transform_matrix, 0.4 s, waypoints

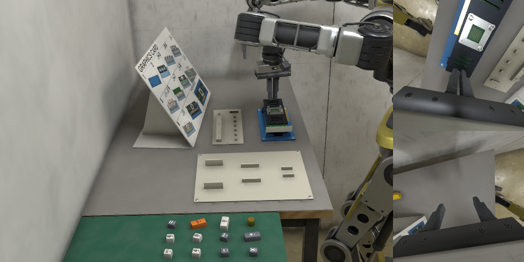R 560 -214 121, 0 0 -100, -88 -48 0, 67. L 397 2 65, 0 0 -100, 80 60 0, 7. Base. Camera -186 1391 722, 48 -75 -46, -86 -51 -7
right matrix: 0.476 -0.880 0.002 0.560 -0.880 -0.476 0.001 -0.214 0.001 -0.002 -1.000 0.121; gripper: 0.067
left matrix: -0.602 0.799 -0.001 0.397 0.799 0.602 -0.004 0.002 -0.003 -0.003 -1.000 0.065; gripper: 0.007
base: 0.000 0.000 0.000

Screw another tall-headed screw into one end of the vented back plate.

right matrix: 0.476 -0.880 0.002 0.560 -0.880 -0.476 0.002 -0.214 -0.001 -0.003 -1.000 0.121
left matrix: -0.593 0.805 -0.001 0.397 0.805 0.593 -0.004 0.002 -0.003 -0.003 -1.000 0.066; gripper: 0.017
